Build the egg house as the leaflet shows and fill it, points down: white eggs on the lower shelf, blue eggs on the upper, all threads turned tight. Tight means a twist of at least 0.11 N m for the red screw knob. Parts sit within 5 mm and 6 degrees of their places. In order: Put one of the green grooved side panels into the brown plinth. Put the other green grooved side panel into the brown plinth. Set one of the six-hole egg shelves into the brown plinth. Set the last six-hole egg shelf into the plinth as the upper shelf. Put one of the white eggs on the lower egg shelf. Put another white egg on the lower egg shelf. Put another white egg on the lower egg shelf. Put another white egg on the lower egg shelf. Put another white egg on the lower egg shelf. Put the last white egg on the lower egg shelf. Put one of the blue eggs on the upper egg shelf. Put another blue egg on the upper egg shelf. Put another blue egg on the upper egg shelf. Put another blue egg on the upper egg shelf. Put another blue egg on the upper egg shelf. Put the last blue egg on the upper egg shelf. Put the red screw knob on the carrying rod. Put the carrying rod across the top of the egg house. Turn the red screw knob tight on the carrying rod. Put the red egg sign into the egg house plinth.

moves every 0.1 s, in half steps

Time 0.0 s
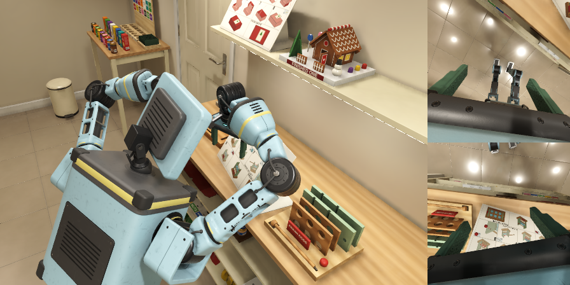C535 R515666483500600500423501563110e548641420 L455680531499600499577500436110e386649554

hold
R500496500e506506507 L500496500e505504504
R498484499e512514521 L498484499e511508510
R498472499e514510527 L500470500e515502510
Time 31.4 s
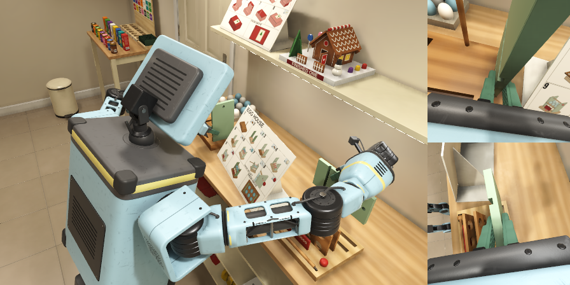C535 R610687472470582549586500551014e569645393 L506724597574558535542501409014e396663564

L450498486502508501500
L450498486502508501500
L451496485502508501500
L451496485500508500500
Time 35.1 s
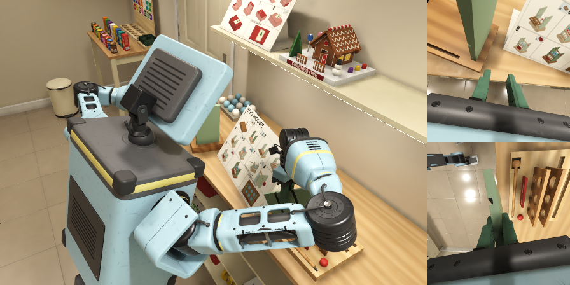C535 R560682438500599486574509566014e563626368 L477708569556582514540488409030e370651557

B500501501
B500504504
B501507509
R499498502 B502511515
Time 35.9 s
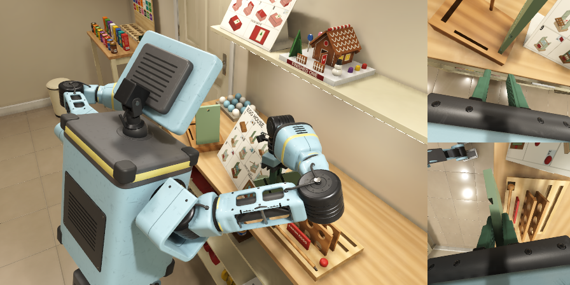C535 R553683459502599486567509573014e563626387 L457708582554582520549489413030e354651559

B503528535
B504530538
B504533541
B504535543
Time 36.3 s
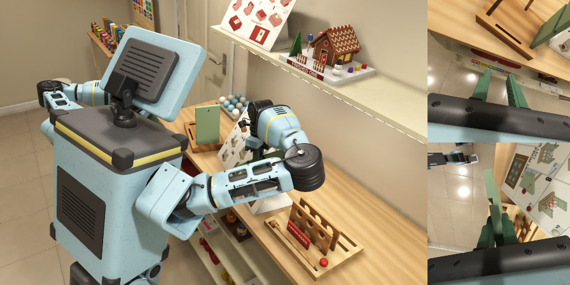C535 R542683480503599486559509580014e559626413 L434708593552582525557489419030e332651559

B504536545
B504537546
B504538547
B504538547
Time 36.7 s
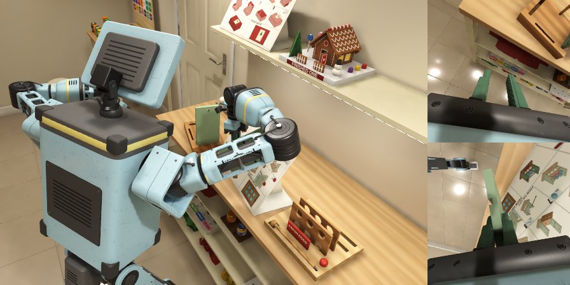C535 R522682511505599487546509588014e551626443 L397708605547582533570488429030e306651556

B505537547
B505537547
B504536546
B504535544
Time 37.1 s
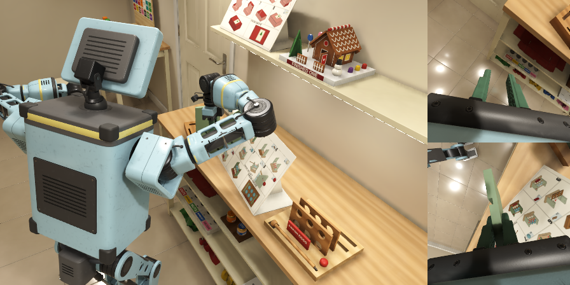C535 R503683533507599488534509593014e538626473 L368709611543582539578488439030e279651549

B504534541
B504531538
B503528536
B503526533
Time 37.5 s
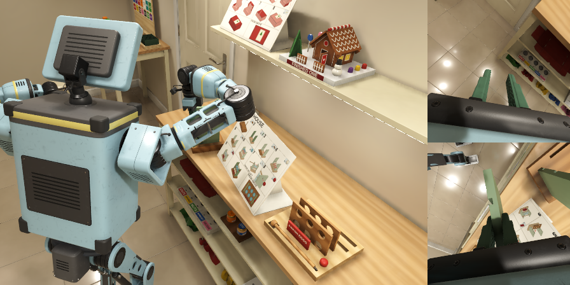C535 R479683554509599489522509597014e524626496 L335709612537582544586488449030e258651541

B503523528
B503519524
B502516520
B502512516
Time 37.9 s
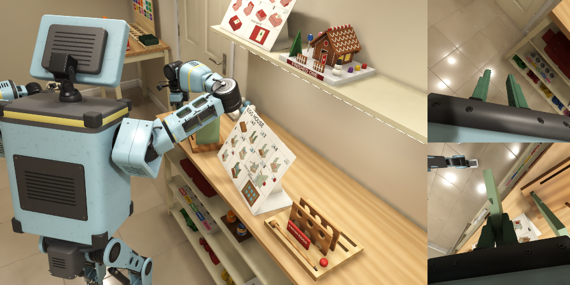C535 R466682563509599489515509598014e514626510 L318709611534582547589488456030e245651534

B501508511
B501505506
hold
hold
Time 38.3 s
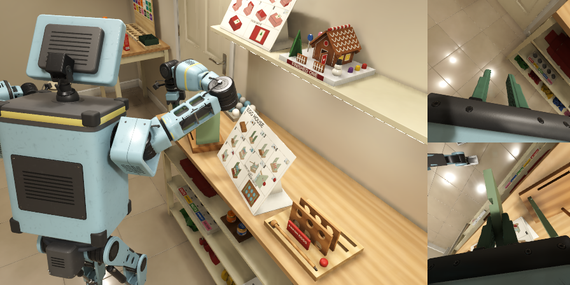C535 R463682565510599490513509599014e511626514 L314708611533582547590488457030e241651532

hold
hold
hold
hold
hold
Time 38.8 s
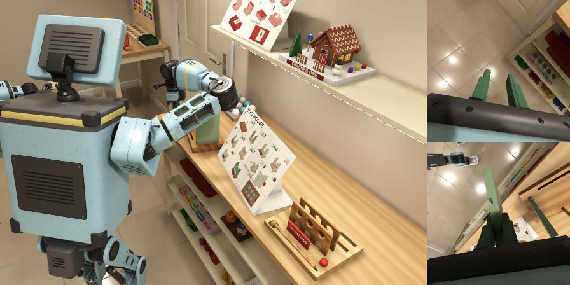C535 R463682565509599490513509599014e511626514 L314708611533582547590488457030e242651532

hold
R495496513499498494500
R486494531499494486500
R473492559499488474500
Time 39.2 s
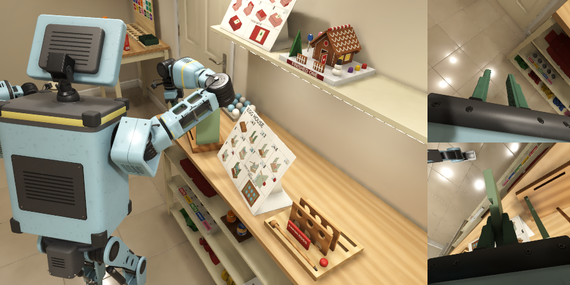C535 R461682570517598490511509599014e508625518 L315708611533582547590489457030e242651532

R466492583499484465500
R468498594501480463500
R477508599503478465500e406492580
R492528600504476469500e416506568
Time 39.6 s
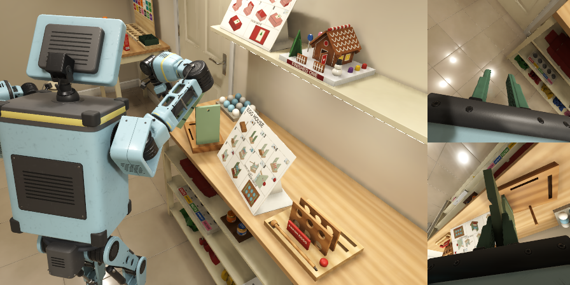C535 R454683590543590495497507600014e488621537 L314708611533582547590488457030e242651532

R506546599507474472500e434522554
R514558599507476474500e443536548
R518560598509478474500e440538545
R517570594510484469500
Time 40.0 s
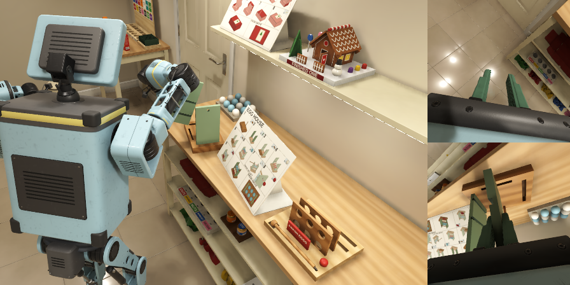C535 R457696612560580508481504598014e473628549 L314709611533582547590488457030e242651532

R515562593513488465500
R513562583513492463500
R513552573514496467500e429582531
R508538551509498476500e446568517
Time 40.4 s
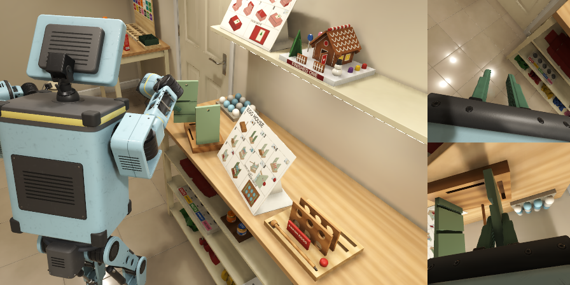C535 R459709629576562517477501597014e456644557 L314709611533582547590488457030e242651532

R506522529507498484500
R505508513
R503502504
hold
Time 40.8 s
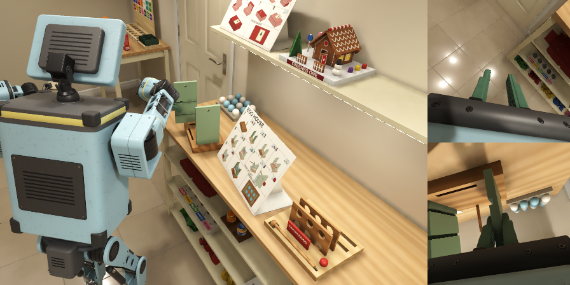C535 R459711632579558520476499597014e452650559 L314708611533582547590488457030e242651532

hold
hold
R504498497 B501501500
R507498493 B503503500
R510498488 B504505500
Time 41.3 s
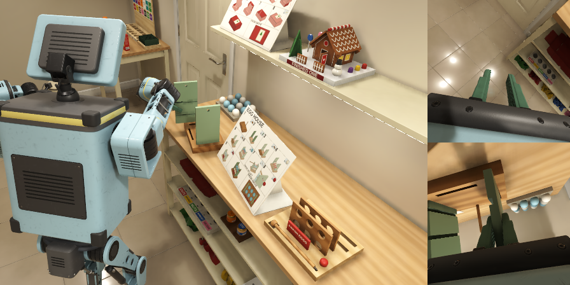C535 R460711631579558520476499597014e452649559 L314708612533582547590489457030e241651533

R511500485 B506507501
R513498483 B507508501
R514498479 B508510501
R518500476 B509511500
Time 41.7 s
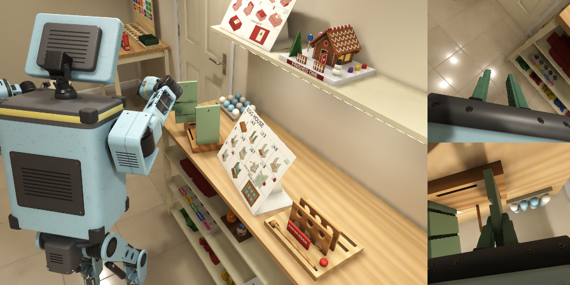C535 R459711631579558520476499597014e455646562 L310708615533582547590488457030e238651536

R518500476 B510511500
R518498476 B510511501
R520498476500502498500 B509510501
R518498478 B509509501
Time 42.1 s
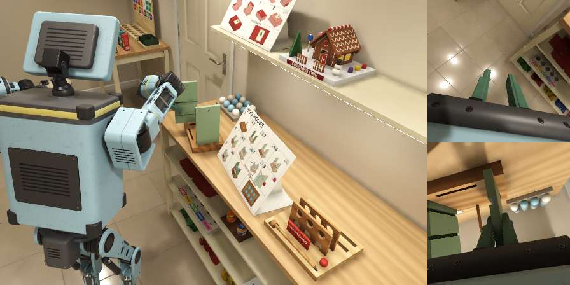C535 R459711632579558520476499597014e457644565 L306709620533582547590488457030e234651541

R515498481 B508509501
R511498485 B506507501
R508500488 B504505500
R506498491 B503504500
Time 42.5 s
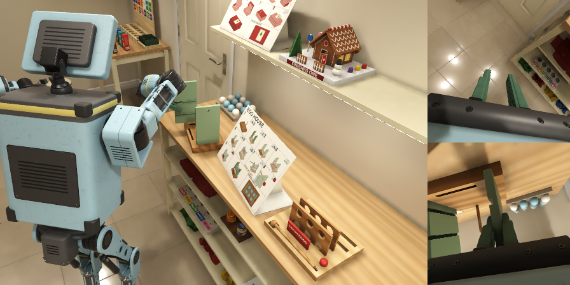C535 R459711632579558519477499597014e458642567 L303709623533582547590488458030e231651544

hold
R500498498500500500500
hold
hold
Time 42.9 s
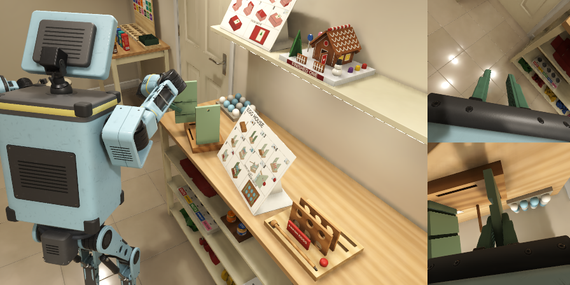C535 R459711632579558519477499597014e459642567 L303708624533582548590488458030e231651544

hold
hold
R516500507493500495500
R534502518484500491500
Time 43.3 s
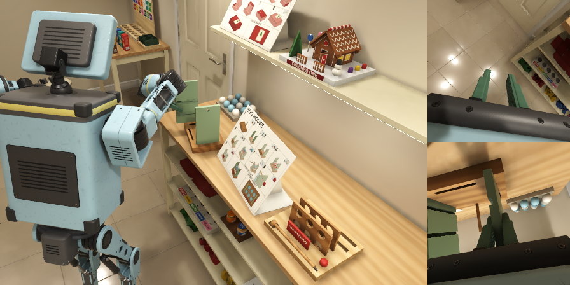C535 R462711633580557517477504597014e458643568 L303708624533582548590488458030e231651544

R554504528475498487500
R566506534468498484500e478552511
R559514529475500487500
R544522518486500491500
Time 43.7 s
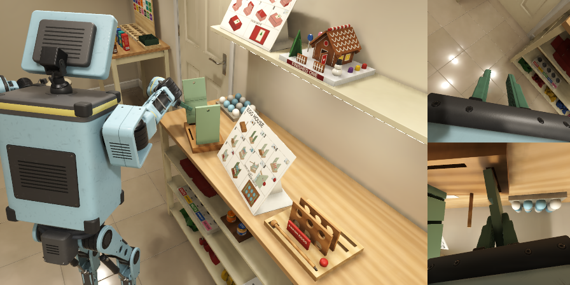C535 R474714640585552507478525594014e454652570 L303708624533582547590488458030e231651544

R522520510e494534501
R507514505e502524500
R499508504504500499500
R496502503506500501500
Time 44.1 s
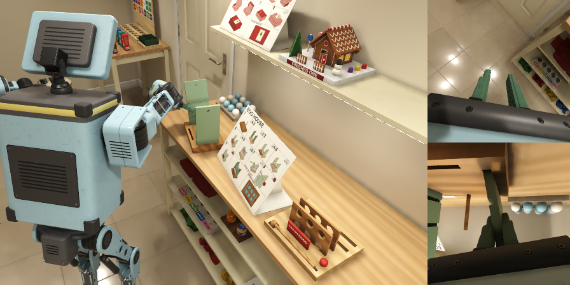C535 R476716640586550507478526594014e453658570 L303708623533582548590488458030e231652544

R496502501511498502500
R493502497515498503500
R493502493517500503500
R493504493515500505500
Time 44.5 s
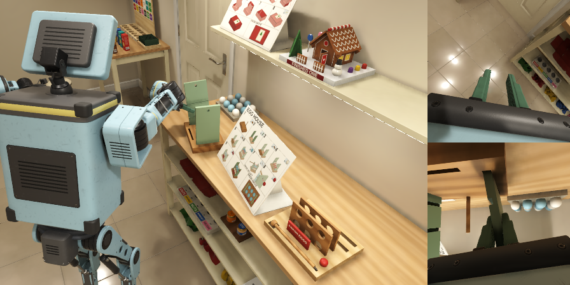C535 R476716639586550512477517596014e457656569 L303708623533582548590488458030e231652544

R495504495514500507500
R499506494513500512500
R503506493514498509500
R505506493514498509500
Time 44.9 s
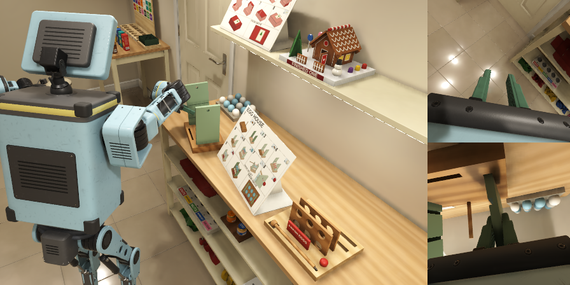C535 R476718637582554517475507597014e463653567 L303709623533582547590488458030e231652544

R505504493512500508500
R503502493509500506500
R501502496507500503500
hold
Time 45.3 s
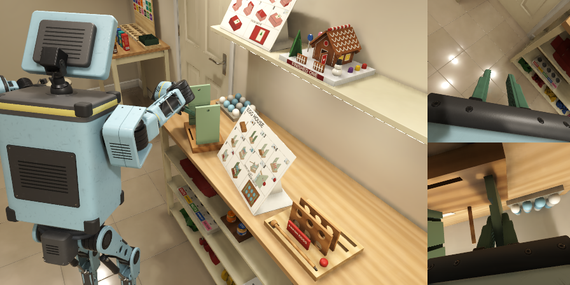C535 R477718636580557520475500597014e468652565 L303708624533582548590488458030e231652544

hold
R500508500
R502518500
R502522500500500500500
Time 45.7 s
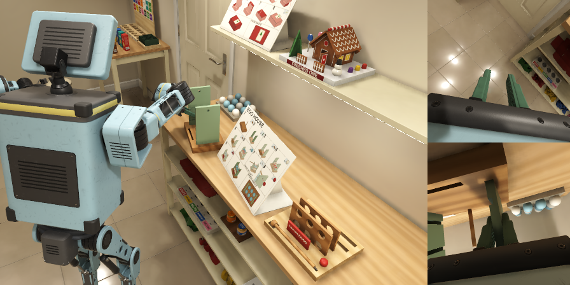C535 R477721636580557520475500597014e467654565 L303708624533582548590488458030e231652544

R502520500
hold
hold
R500506500
hold
R500506500500500500518
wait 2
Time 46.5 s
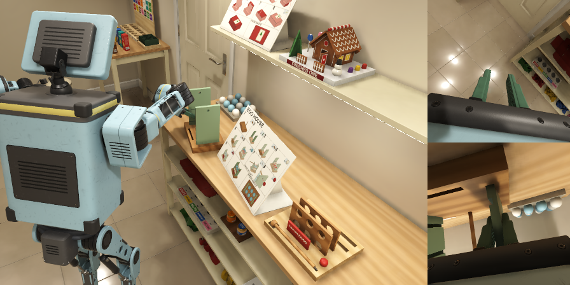C535 R477722636579557520475500597014e467655565 L303709623533582548590488458030e231652544

hold
hold
hold
hold
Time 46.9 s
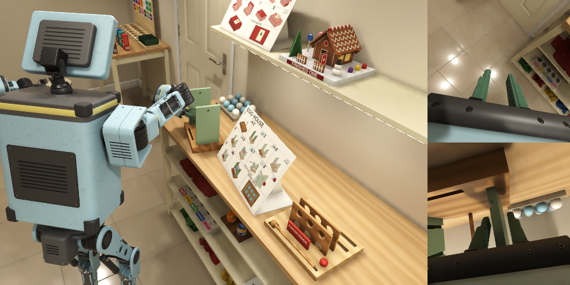C535 R477723636579557520475500597032e467656565 L303709624533582547590488458030e231652544

hold
R498498498 L502500500
R487492496 L517496495499506504500
R475480495e493480504 L537488491496514509500
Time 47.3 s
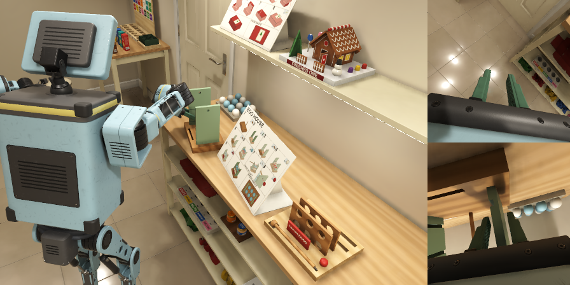C535 R476722636579557520475500597032e467655565 L305708623533582547589489456030e231651546

R457466488498500502500 L568478483491524516500
R444454476497500507500 L595472475486534521500
R442450454497496517500 L610468470485540525500e572444596
R446450433495494527500 L612464470485542525500e588438595
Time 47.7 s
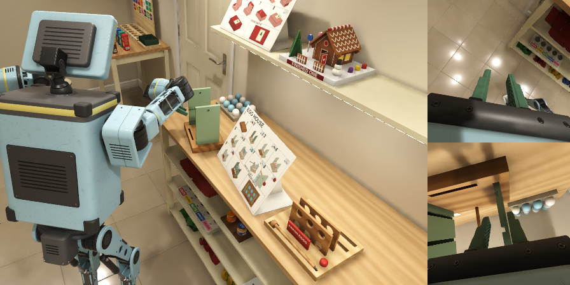C535 R465713630575562521474500596032e469647564 L323702619529590531577496437030e242643562

R449448418492494534500 L606464469486540523500e594444583
R450448412491494538500 L592470472488534521500e595452569
R450444410492494540500 L566478481491524516500e572468547
R450444410492492540500 L541486490496516509500
